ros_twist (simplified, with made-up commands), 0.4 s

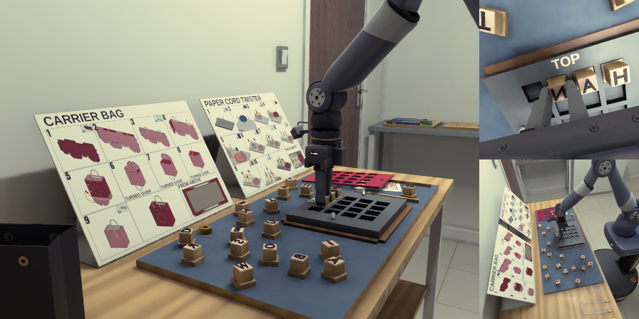R 503 -89 60, 1 0 -100, 0 -100 0, 22. Base. Camera 154 784 337, 54 -82 -20, -84 -55 -1

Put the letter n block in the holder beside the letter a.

twist: {linear: {x: 0.002, y: 0.001, z: 0.000}, angular: {x: 0.00, y: 0.00, z: 0.00}}
gripper: {position: 0.037}
cmd_vel: {linear: {x: 0.000, y: 0.000}, angular: {z: 0.000}}
